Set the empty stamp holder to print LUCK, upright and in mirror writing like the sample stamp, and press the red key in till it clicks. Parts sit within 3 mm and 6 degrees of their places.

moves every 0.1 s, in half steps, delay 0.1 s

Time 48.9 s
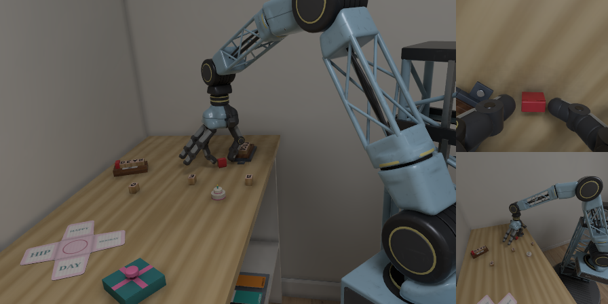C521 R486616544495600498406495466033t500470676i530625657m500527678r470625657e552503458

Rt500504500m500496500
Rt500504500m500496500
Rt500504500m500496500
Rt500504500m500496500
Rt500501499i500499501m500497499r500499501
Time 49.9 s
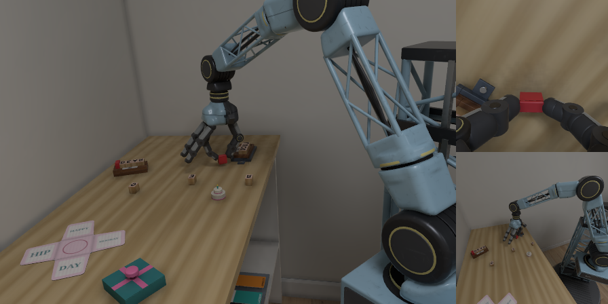C521 R487611545495600498405495469023t500475675i530617663m500522677r470617663e553502457

R545448564500536500500i500492506r500492506
R559468586500542500500i500492505r500492505
R569488602500546500500i500492505r500492505
R568498600500546500500i500492505r500493504
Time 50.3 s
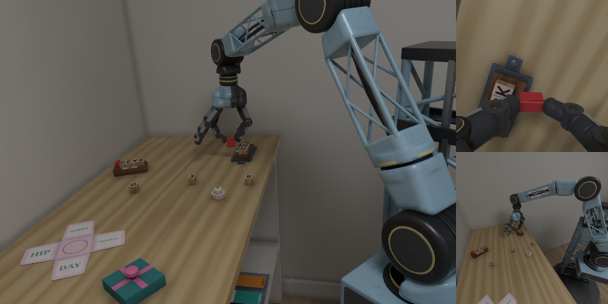C521 R496603559495600499400495492023t500475675i530608670m500522677r470608670e554503460

R560506586500540500500i500492504r500493504
R547512567500530500500
R530514542502520499500i500496502r500495503
R516514524502512499500i500495502r500496502
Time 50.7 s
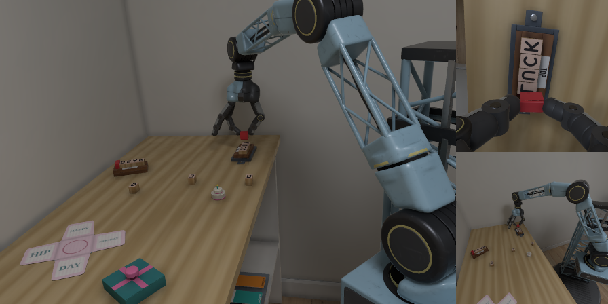C521 R508605576495600500402495520023t500475675i530599674m500522677r470600674e553509470

R506508509502506499500
hold
R499500498
hold
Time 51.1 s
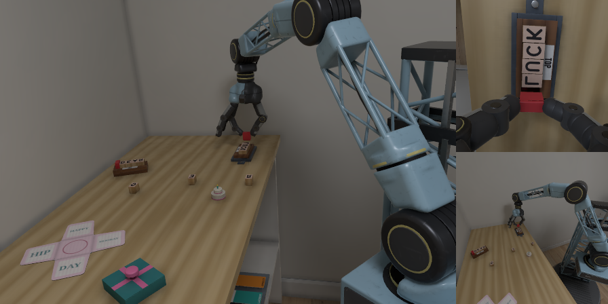C521 R509606577495600501403495522023t500475675i530595676m500522677r470597676e553510471

Rt500509497m500486495r500499500
R500504500t500513495i500501500m500480492
R500510500t500514495m500479492r500499500
R500518500i500499500m500478492r500498500
R500522500
